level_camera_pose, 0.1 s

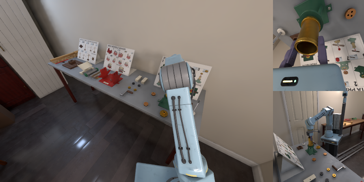R 242 463 585, 0 100 0, -76 0 65, 49. Base. Camera 641, 0 65 76, 100 0 0
R561616396500600500424500565049 B500500500

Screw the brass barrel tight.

R561616396500600500431500572038
